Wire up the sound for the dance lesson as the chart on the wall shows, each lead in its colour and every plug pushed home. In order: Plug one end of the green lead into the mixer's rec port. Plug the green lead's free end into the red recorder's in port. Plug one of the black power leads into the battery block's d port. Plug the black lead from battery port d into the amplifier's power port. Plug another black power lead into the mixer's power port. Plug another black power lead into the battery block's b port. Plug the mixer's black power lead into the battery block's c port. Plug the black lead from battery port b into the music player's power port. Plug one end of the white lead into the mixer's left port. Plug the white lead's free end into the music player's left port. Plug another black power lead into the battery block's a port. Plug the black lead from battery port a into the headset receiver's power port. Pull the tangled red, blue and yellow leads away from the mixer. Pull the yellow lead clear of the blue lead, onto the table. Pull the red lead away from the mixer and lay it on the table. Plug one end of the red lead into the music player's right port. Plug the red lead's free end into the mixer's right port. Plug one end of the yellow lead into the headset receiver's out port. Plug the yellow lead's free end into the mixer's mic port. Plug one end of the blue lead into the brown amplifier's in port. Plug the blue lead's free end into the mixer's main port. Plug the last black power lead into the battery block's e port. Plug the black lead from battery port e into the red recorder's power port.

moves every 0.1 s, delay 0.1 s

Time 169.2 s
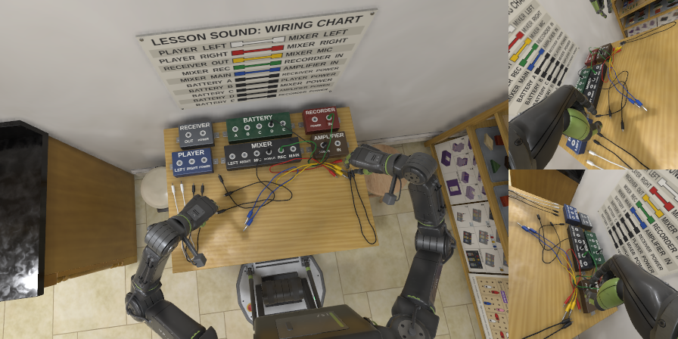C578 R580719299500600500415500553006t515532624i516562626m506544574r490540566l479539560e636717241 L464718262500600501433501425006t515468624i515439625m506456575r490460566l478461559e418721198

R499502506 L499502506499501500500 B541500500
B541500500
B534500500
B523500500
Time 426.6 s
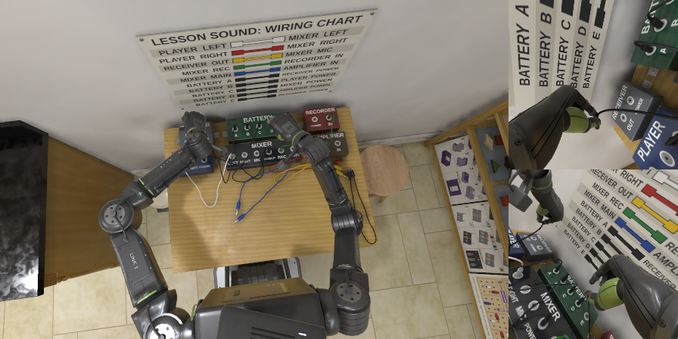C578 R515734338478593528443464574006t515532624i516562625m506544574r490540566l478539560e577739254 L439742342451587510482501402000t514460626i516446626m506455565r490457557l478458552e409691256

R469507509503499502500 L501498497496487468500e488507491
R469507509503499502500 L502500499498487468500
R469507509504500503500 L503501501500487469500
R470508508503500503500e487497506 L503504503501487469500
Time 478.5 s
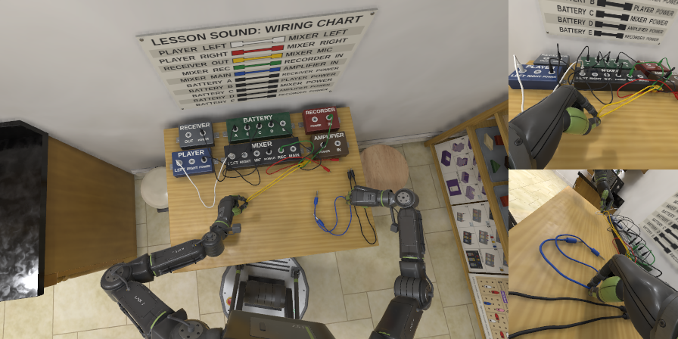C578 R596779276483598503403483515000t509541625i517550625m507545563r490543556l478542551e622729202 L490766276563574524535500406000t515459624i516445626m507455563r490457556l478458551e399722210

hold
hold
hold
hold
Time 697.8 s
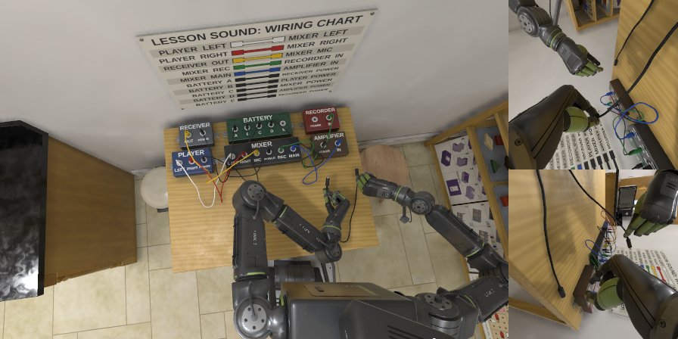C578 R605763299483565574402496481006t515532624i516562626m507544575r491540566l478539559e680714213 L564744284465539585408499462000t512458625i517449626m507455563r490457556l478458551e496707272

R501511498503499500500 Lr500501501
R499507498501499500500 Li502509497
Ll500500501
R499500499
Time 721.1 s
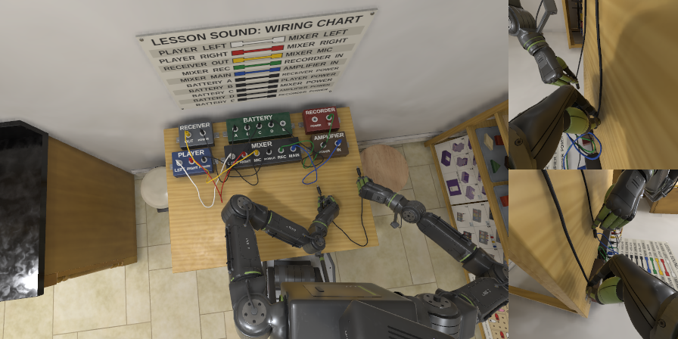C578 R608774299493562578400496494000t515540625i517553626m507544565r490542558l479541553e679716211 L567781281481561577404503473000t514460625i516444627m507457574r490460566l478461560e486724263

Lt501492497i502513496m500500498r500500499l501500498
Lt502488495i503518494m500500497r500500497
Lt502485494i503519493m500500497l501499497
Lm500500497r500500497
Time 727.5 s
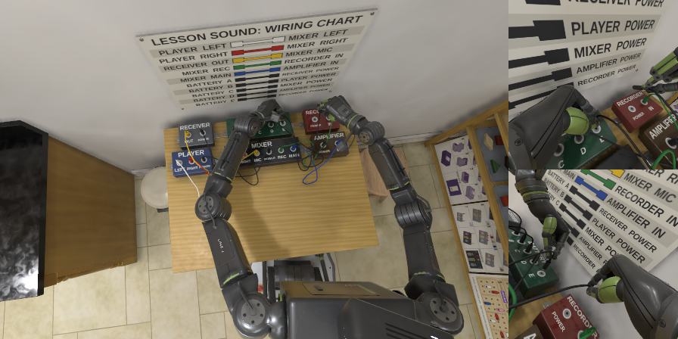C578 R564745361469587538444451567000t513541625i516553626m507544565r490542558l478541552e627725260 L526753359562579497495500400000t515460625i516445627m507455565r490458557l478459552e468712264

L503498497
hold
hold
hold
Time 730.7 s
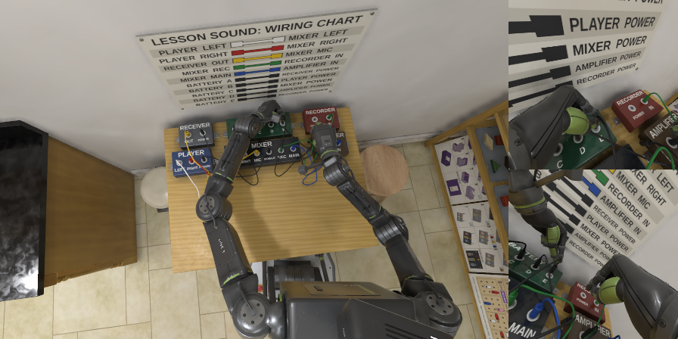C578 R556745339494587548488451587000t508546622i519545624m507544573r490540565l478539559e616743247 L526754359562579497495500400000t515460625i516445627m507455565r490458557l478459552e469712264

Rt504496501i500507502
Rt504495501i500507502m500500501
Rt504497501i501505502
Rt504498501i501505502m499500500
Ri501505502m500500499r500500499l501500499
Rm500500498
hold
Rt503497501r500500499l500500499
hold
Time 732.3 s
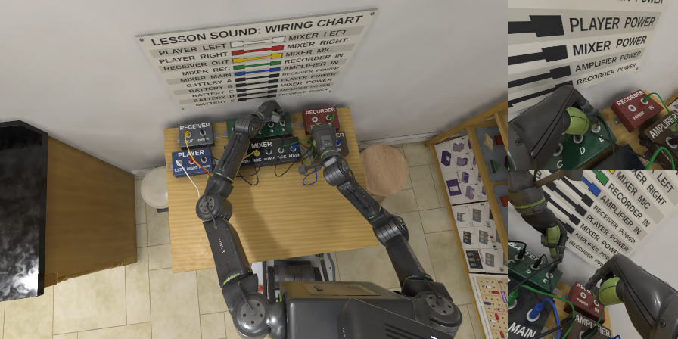C578 R556745339494587548488451587000t509547621i521546624m506544570r490541563l478540557e616743247 L526754359562579497495500400000t515460625i516445627m507455565r490458557l478459552e469712264

Rm500500499r500500499 L503501498
Rr500500499l501500499 L501501498
Rm500500499 L501502498
Rt502499501 L500502499
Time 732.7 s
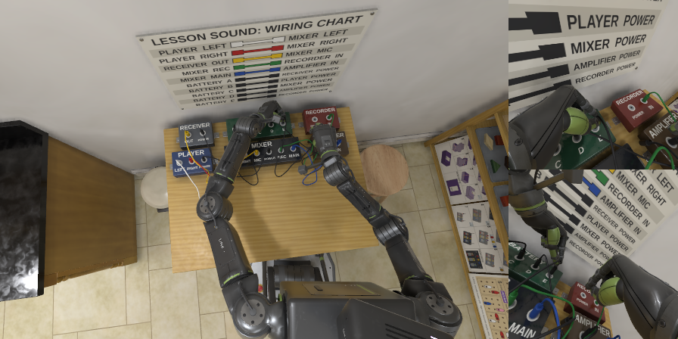C578 R556745339494587548488451587000t509546621i521547624m506544569r490541561l479540555e616743247 L527755358562579497495500400000t515460625i516445627m507455565r490458557l478459552e469713264

L500503500
L500503499
Lt501489497i502513496
Lt501488496i502515495m500500499
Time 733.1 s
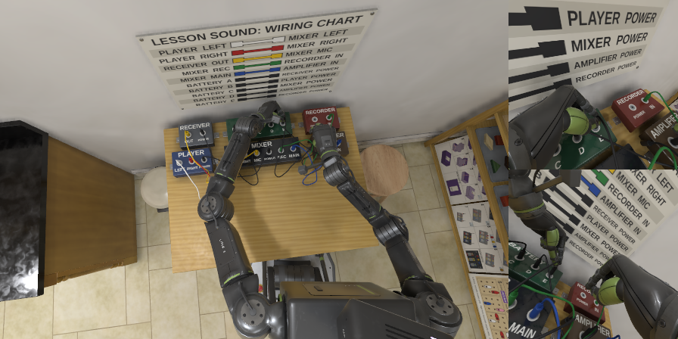C578 R556745339494587548488451586000t509546621i521547624m506544568r490541561l479540555e616743247 L527756359562578497495500400000t515460625i516445627m507455565r490458557l478459552e470713264

Lt502487496i503516495r499499499l500500499
Lt502485495i503517494m500500498
L500502498t502483494i503519493
L500504498r500500499
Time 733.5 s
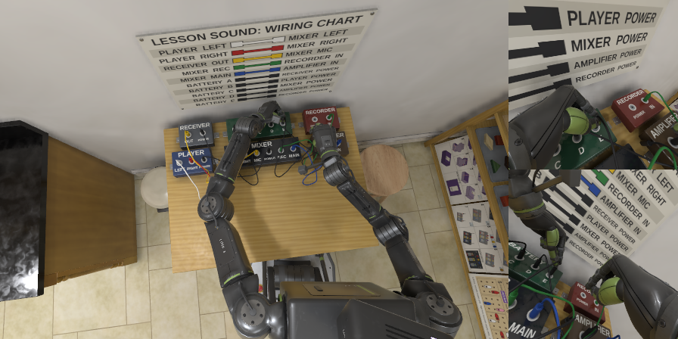C578 R556745339494587548488451587000t509546621i521547624m506544568r490541561l479540555e616743247 L527756359562578498495500400000t515461625i517446626m507455564r490457557l478458551e470713264

L501505498
L501505498
L500505498
L500506498
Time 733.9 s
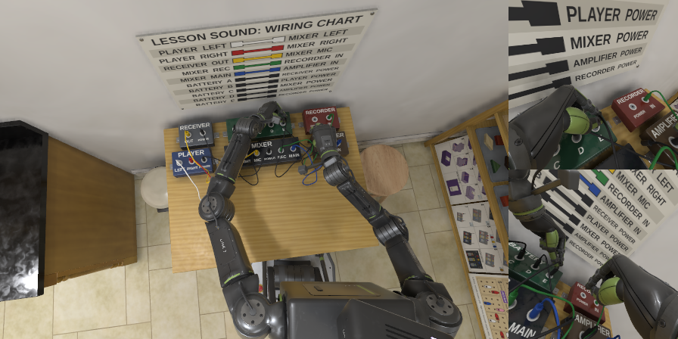C578 R556745339494587548488451586000t509546621i521547624m506544568r490541561l479540555e616743247 L527758359562578498495501400000t520461625i524447626m507455563r490457556l478459551e471714264

hold
L499505497
hold
hold
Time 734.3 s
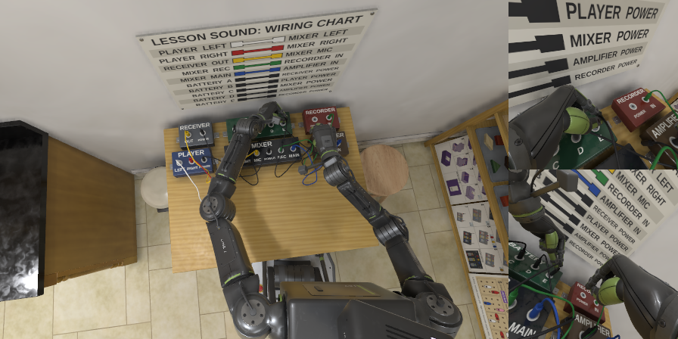C578 R556745339494587548488451586000t509546621i521547624m506544568r490541561l479540555e616743247 L527758359562578498495501400000t520461625i524447626m507455563r490457556l478459551e471714264

hold
L499503498
L495503498
L491503498e498497501
L491503498
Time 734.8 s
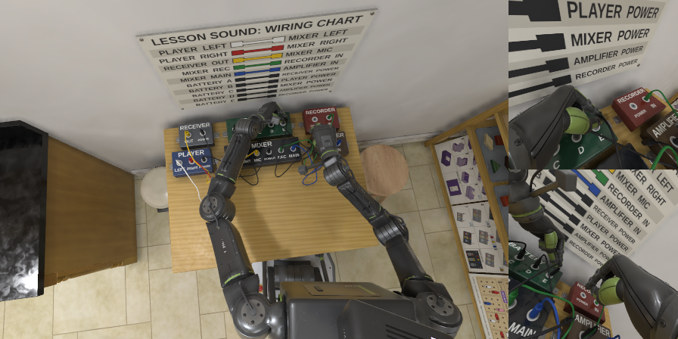C578 R556745339494587548488451586000t509546621i521547624m506544568r490541561l479540555e616743247 L526759359562578498495501400000t520461625i524447626m507455563r490457556l478459551e471715264

hold
hold
hold
L499503498
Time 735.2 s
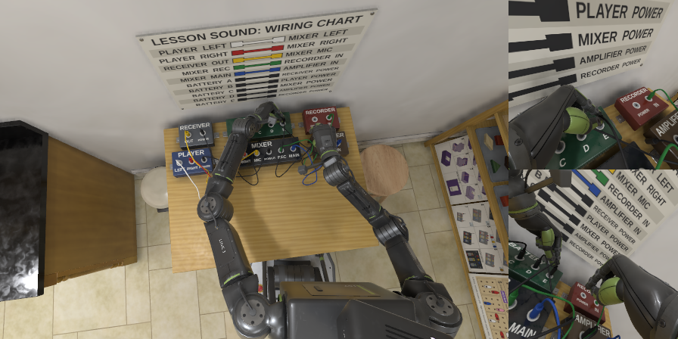C578 R555745339494587548488451586000t509546621i521547624m506544568r490541561l479540555e616743247 L524759359562578498496501400000t520461625i524447626m507455563r490457556l478459551e470713263

L497503498
hold
hold
hold
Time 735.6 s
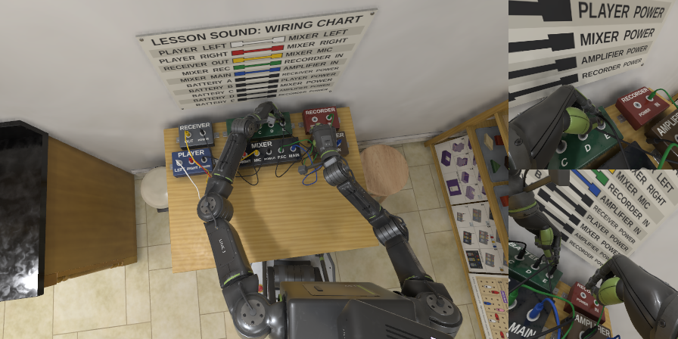C578 R556745339494587548488451587000t509546621i521547624m506544568r490541561l479540555e616743247 L523759359562578498496501400000t520461625i524447626m507455563r490457556l478459551e470713263

L500504498
L500506498
L501507497
Rt503499501 L501507496
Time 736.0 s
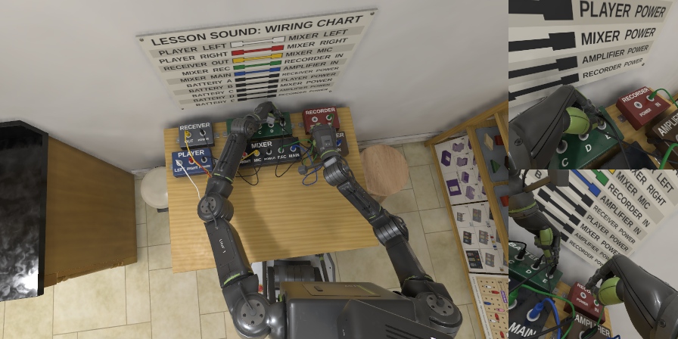C578 R556745339494587548488451586000t509546621i521547624m506544568r490541561l479540555e616743247 L523759360562578498496501400000t520461625i524447626m507455563r490457556l478459551e470714263

L501507497
L501506497
hold
hold
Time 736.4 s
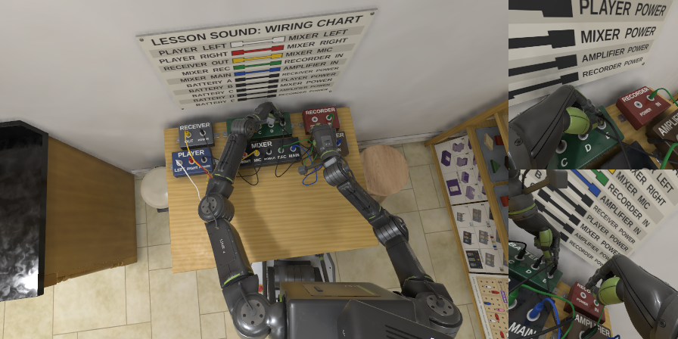C578 R556745339494587548488451586000t510547621i521547624m506544568r490541561l479540555e616743247 L523760359562578498496501400000t520461625i524447626m507455563r490457556l478459551e470714263

L500507497
L500509497
L501510496
Rt502499500 L501511496t497482493i495517493
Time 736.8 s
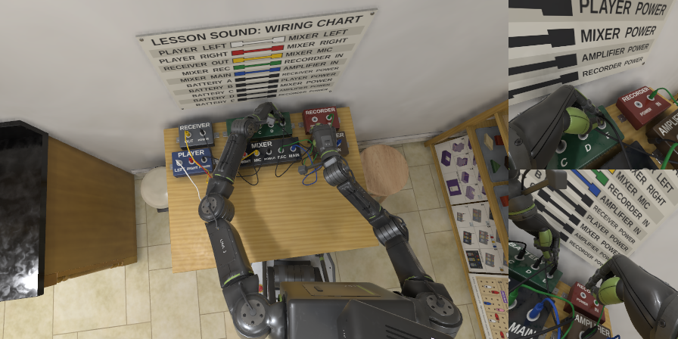C578 R556745339494587548488451586000t510547621i521547624m506544568r490541561l479540555e616743247 L523760359563578498496501400000t520461625i524447626m507455563r490457556l478459551e471714263

L500512497
L500513497
L500513496
L500512496t497485496i493510496
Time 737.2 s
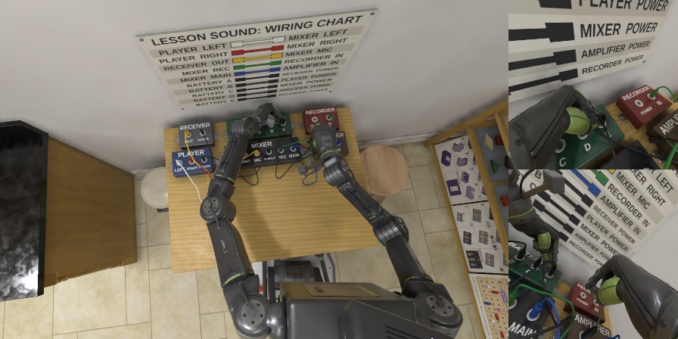C578 R556745338494587548488451586000t510546621i521547624m506544568r490541561l479540555e616743247 L523762359563578498496501400000t519461625i526451625m507455563r490457556l478459551e472715263

Lt497488497i492507497m500500502r500501502l501500501
Li495508497m500500503r500501503l501501502
Lt503489497i500511496m500501504l501501503
Lt503489497i501511496
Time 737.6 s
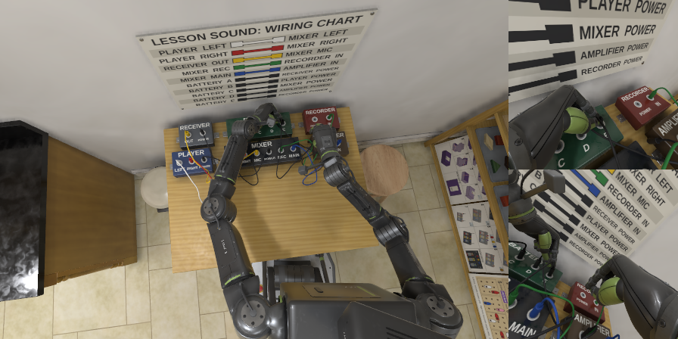C578 R556745338494587549488451586000t510546621i521547624m506544568r490541561l479540555e616743247 L524761359563577499496502400000t512460625i517448626m507455565r490458558l478459552e472715263

R500499500t502498501i501502501 Lr500500501
R501495500t501494501i500505502m500500501r500500501l500500501 L498511496
R503492500499499500500t501487502i499512503m500500504r500499503l500499502 L497505496t503490497i501511496m500500501
R505489499498498501500t501483502i498516502m500500506r500498503l500499504e510494506 L498504496t503496499i500506498m500500502r500500502l500500502
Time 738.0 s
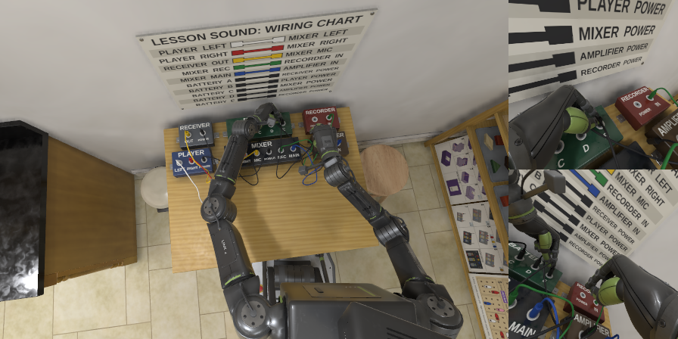C578 R556744338494587549488451586000t510545621i522548625m506544568r490541561l479540555e616742247 L524761359563578499496502400000t512459625i517447626m507456567r490458560l479460554e472715264

R508488498498497501500t501487501i498514501r500499503l500499504e516492507 L498503497t503506500i499496500m500500505r500502503l500500503
R512488496498496501500t502494501i498508499r500500502l500500502e519492504 L498503497t503512500i498489500m499500506r500502504l500500503
R515489494497495501500l500500501 L497502497t504513500i499487499r500500502
R517489494497494501500t502500501i498500499r500501501 L495498497i498486499m500500502r500500502l500500502
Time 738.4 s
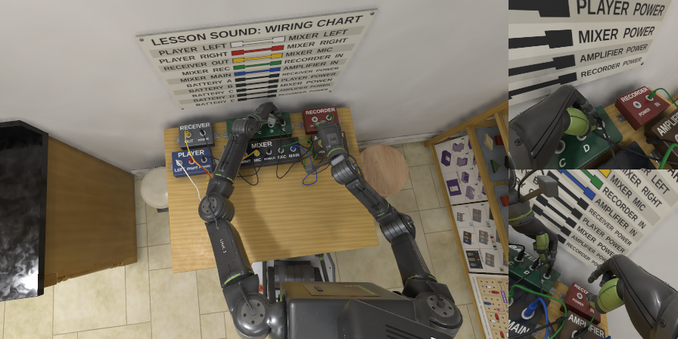C578 R559740338491589545485454587010t511529623i519564627m506544574r490540565l479539559e622739250 L524760359562578498495501400000t514464625i516446625m506457572r490460563l478460557e471714263

R519489494496493501500t502501500 L492492498t500504500r500500502
R522489493495492501500r500500501 L490485498i499498501
R525489492495491502500t501501500i499500500 L489481498t499497500i500501501l501501501
R525490492495491502500 L494478497501501501500i500503501r500500501
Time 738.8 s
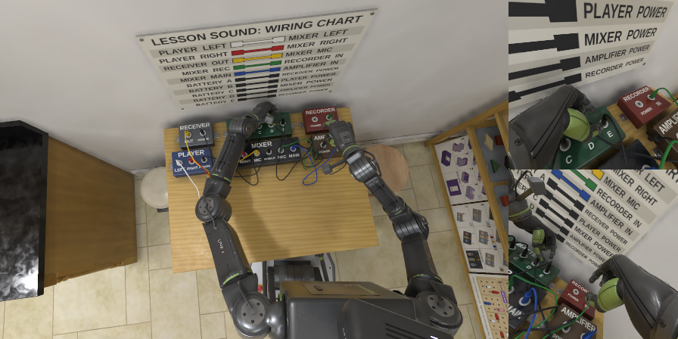C578 R567736335485591539477459588010t514529624i517564626m506544574r490540566l478539560e632736250 L520758359562579497495500400013t516472625i515432625m506456574r490460565l478460559e468713263

R525492493495491501500i499500500 L502475495502502503500t500498500i501502500
R525493493495491501500t501501501i499499500 L509471491505505506500t501494499i501506499m500500499r500500499
R525493493494491501500 L515469485508508509500t500499500i500502500m500500501r500499500
R525493493494491500500 L519469479512510511500t500495499i500506499m500500499r500500499e484483497
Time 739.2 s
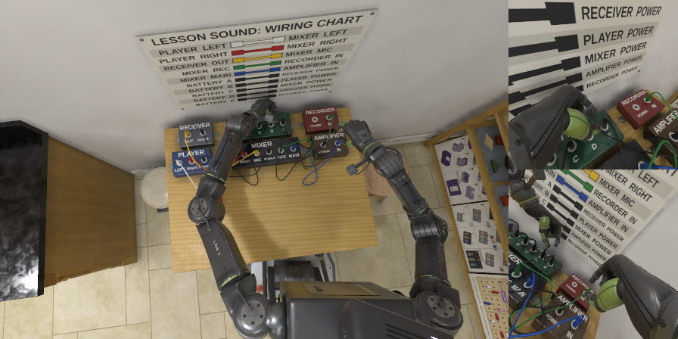C578 R577732332479593529465465587009t514530624i516564626m506544574r490540566l478539560e643731248 L520747357558582498492504400007t515468624i516436625m507457574r490460566l479461559e463709262

R525493492495491500500 L523471476515512512500t500501500i499500500m500500501r500500501
R523494492495491501500 L525474474517513512500t500502500
R521495494495492500500 L526478473518513512500i500499500
R519495495495493500500 L525480472519514511500
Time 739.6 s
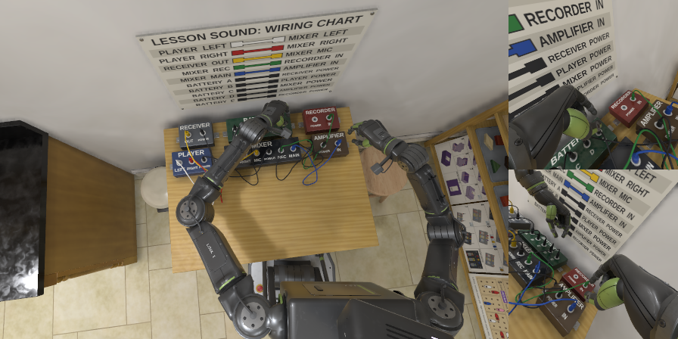C578 R588730328475595518454472584008t515531625i516563626m506544574r490540566l478539560e652726246 L529736348542590509473522406004t515467624i515438625m507457574r490460566l479461559e456703260

R516496495496494500500 L524483473519514509500
R514497495497495500500 L522486475517512507500
R512498495497495500500 L518489478515510505500
R510498496497496499500 L514491483512508503500
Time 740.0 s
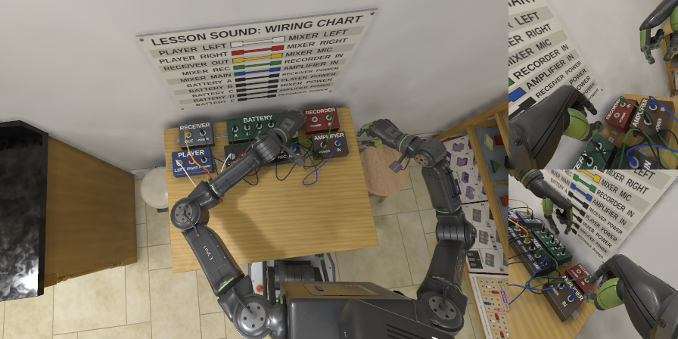C578 R595728326474596510446477581008t515531625i516563626m506544574r490540566l478539560e657722245 L540728338532591527451540422006t515468624i516438625m507457575r490460566l479461560e453702258

R508497497498497499500 L511494487509506502500
L506497493505504501500
R501499499
hold
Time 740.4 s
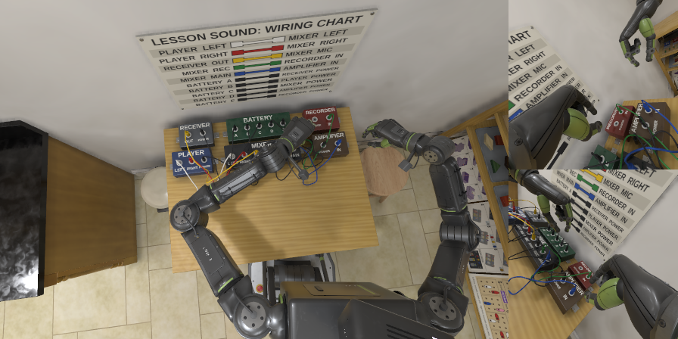C578 R599728325474596506442480579008t515531625i516563626m506544574r490540566l478539560e658721245 L545726333531588537443548434006t515468624i516438625m507457575r490460566l479461560e452704257

L499499498
hold
hold
hold
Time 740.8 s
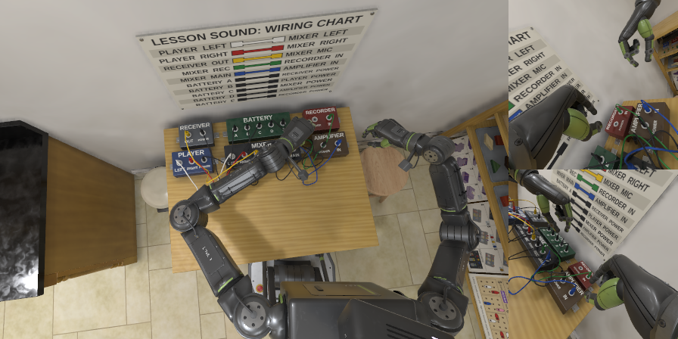C578 R599728325474596506442480579008t515531625i516563626m506544574r490540566l478539560e658721245 L544726333531588537443548434006t515468624i516438625m507457575r490460566l479461560e452704257

L499499500
R499500499 L499500500
hold
R499499499
hold
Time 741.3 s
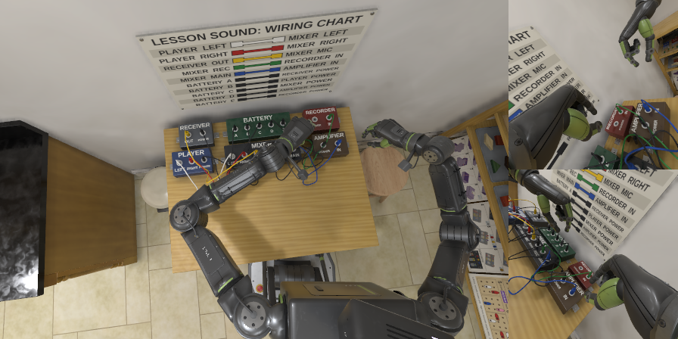C578 R599728325474596506442480579008t515531625i516563626m506544574r490540566l478539560e658721245 L544726333531588537443548434006t515468624i516438625m507457575r490460566l479461560e452704257

hold
B500501505
B501502518
B502504535
B502506550
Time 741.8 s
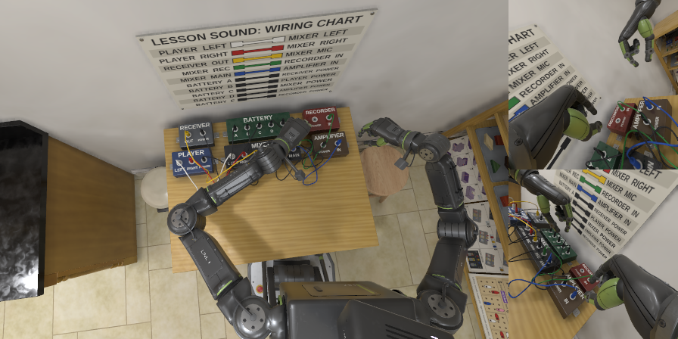C578 R594728327474596505439479577008t515531625i516563626m506544574r490540566l478539560e656721247 L539726333530588538445548432006t515468624i516438625m507457575r490460566l479461560e450704255

B502508559
B502508561
B502507556
B502506545
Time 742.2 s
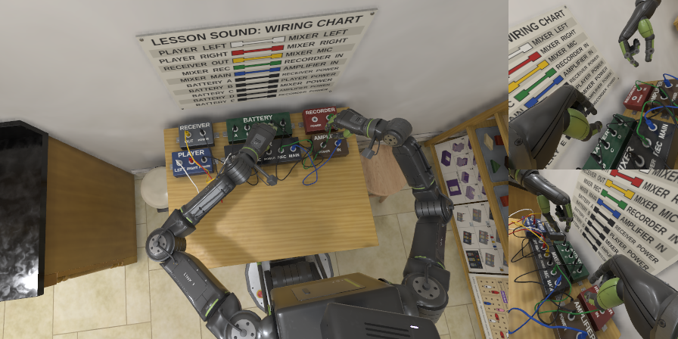C578 R564728333473596500427480565008t515531625i516563626m506544574r490540566l478539560e641721264 L509726329523588542458548423006t515468624i516438625m507457575r490460566l479461560e437704237

B501504528
B500501511
hold
hold
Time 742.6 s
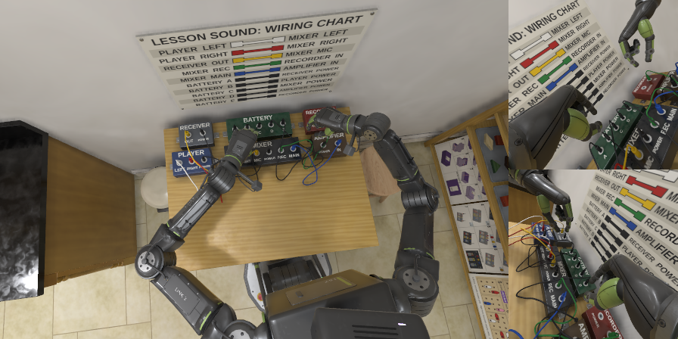C578 R552728333474596498422480560008t515531625i516563626m506544574r490540566l478539560e632721273 L498726325520588544464548420006t515468624i516438625m507457575r490460566l479461560e431704226

hold
hold
hold
hold
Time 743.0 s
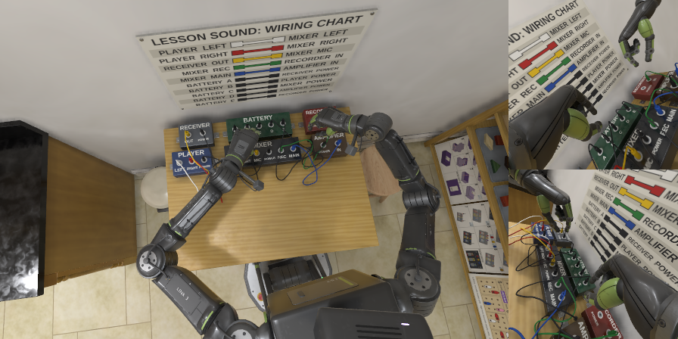C578 R553728333473596498422480560008t515531625i516563626m506544574r490540566l478539560e632721273 L499726326520588544463548420006t515468624i516438625m507457575r490460566l479461560e431704227

hold
hold
R503505503498497501500 L506497505
R507512507496493502500 L512497512
R510520512495489502500 L519501518
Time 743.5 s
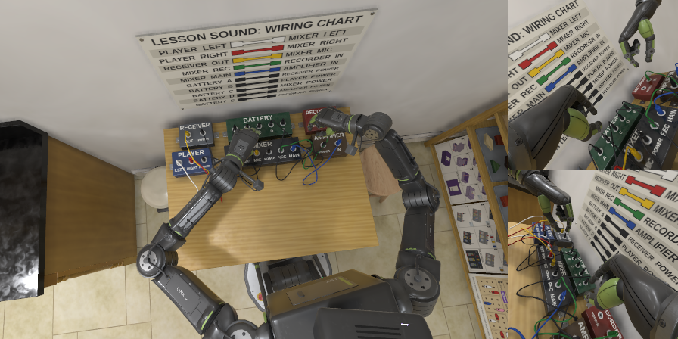C578 R554729334473596497422480559008t515531625i516563626m506544574r490540566l478539560e632721273 L499726327520588544463548420006t515468624i516438625m507457575r490460566l479461560e432704228

R512527514493487502500 L524506523
R513534516492486502500 L528511528
R513538516492485502500 L531516532
R510537512494487502500 L533520533
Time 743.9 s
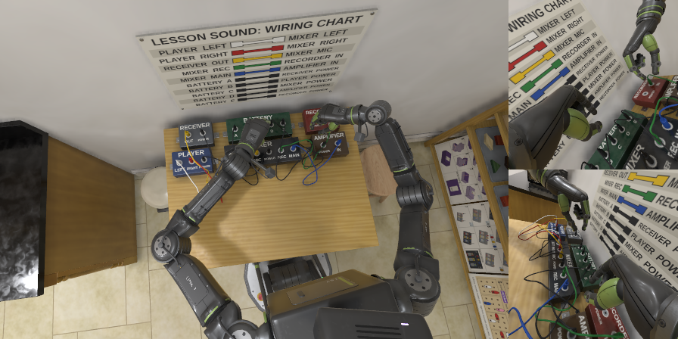C578 R559740340471594482413482545008t515531625i516563626m506544574r490540566l478539560e626721275 L509729337520588544463548420006t515468624i516438625m507457575r490460566l479461560e442706238

R507532508496491501500 L531522531
R505526504497494500500 L526522525
R503520501498497499500 L520521519
R501515499500499499500 L513520512
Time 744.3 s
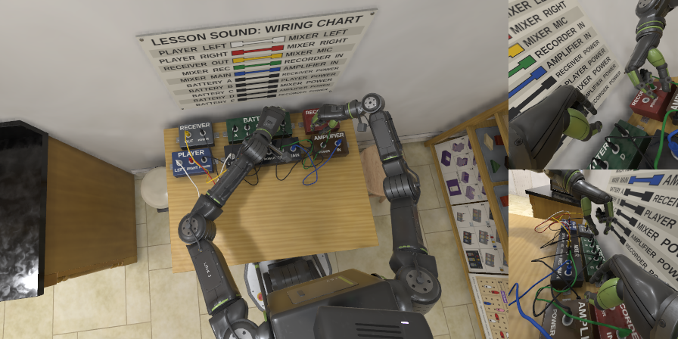C578 R562755344472591470407483533008t515531625i516563626m506544574r490540566l478539560e615718281 L523738351520588543463548420006t515468624i516438625m507457575r490460566l479461560e459709249

R500511498500499499500 L507518506
R500506498 L503511502
hold
hold
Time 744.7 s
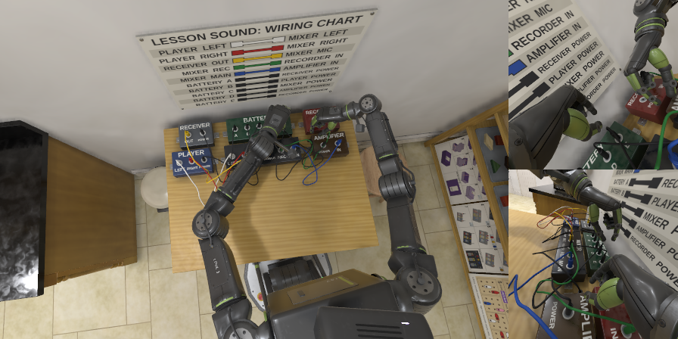C578 R563761345473591468406484531008t515531625i516563626m506544574r490540566l478539560e612717282 L527746356520588544463548420006t515468624i516438625m507457575r490460566l479461560e467712251

hold
hold
hold
R499498498 Le500496501
L499498498
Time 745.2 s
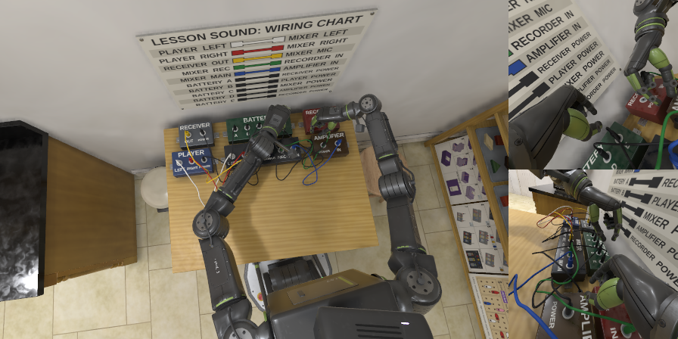C578 R563761345474591468406484531008t515531625i516563626m506544574r490540566l478539560e612717282 L527746356520588544463548420006t515468624i516438625m507457575r490460566l479461560e467712251

hold
hold
hold
R498501495t500501500i499499500
R497505492
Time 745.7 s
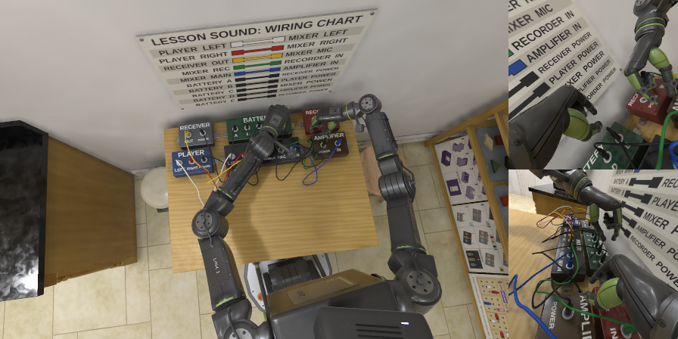C578 R563760345474591468406484532008t515531625i516563626m506544574r490540566l478539560e612717282 L527746356520588544463548420006t515468624i516438625m507457575r490460566l479461560e467711251

R496509491
R496510490
R495510490
R496508491
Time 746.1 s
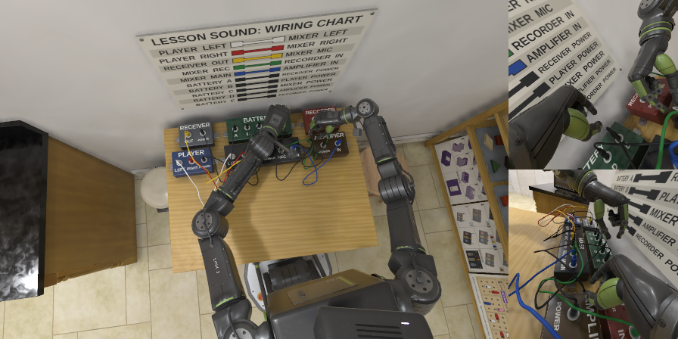C578 R562764342474591468406484531007t515532625i515563626m506544574r490540566l478539560e613721279 L527746356520588544463548420006t515468624i516438625m507457575r490460566l479461560e467711251

R497506493
R498503496
R498503497
R498502497500500500500t500499500
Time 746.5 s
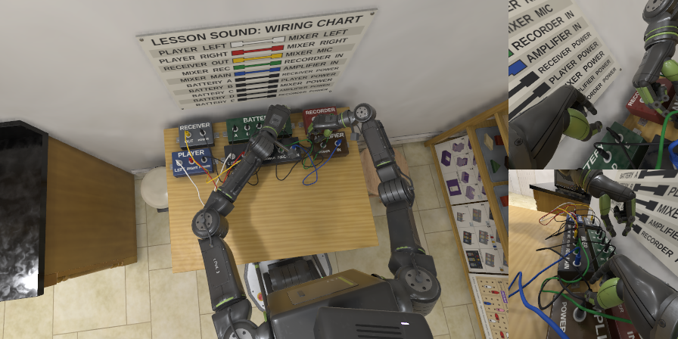C578 R561767340474591469407484532006t515532624i515563626m506544574r490540566l478539560e614724278 L527746356520588544463548420006t515468624i516438625m507457575r490460566l479461560e467711251

Ri500500499
hold
Rt499498500
R497500498
R494499498
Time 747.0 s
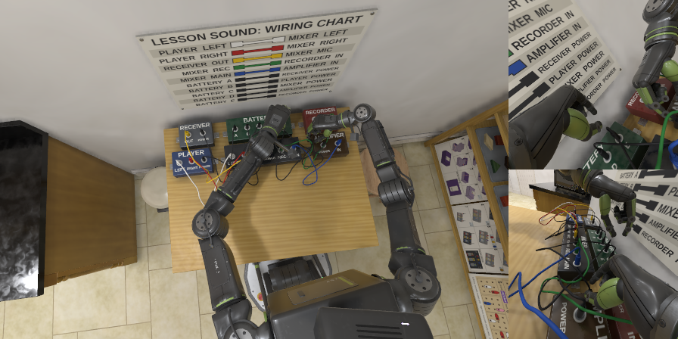C578 R560767340474591469407484532006t516532624i515562625m506544574r490540566l478539560e614724278 L527746356520588544463548420006t515468624i516438625m507457575r490460566l479461560e467711251

R491499499
R490499500
R491500500
R493502500
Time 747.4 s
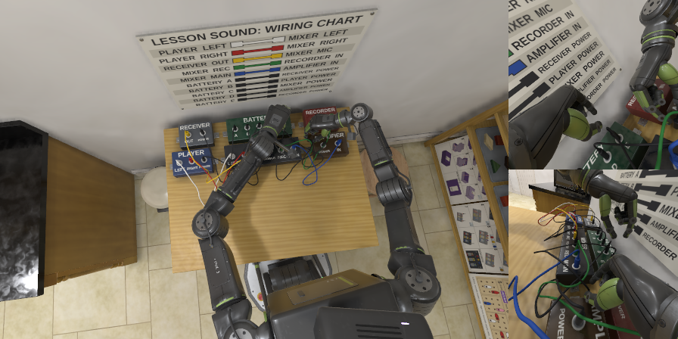C578 R557767340474591468407484532007t515531624i515562625m506544574r490540566l478539560e612724278 L527746356520588544463548420006t515468624i516438625m507457575r490460566l479461560e467711251

R496502500t500501500
R498503499
R499503498
hold
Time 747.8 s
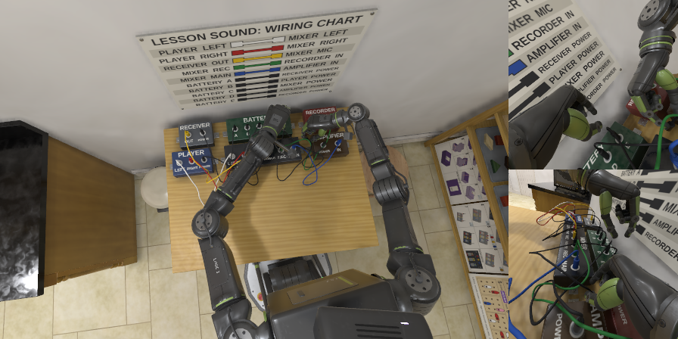C578 R555769341474591468406484532007t515531624i515562625m506544574r490540566l478539560e610723279 L527746356520588544463548420006t515468624i516438625m507457575r490460566l479461560e467711251

R500500498
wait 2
Rt500498501
hold
R500499501t499497501
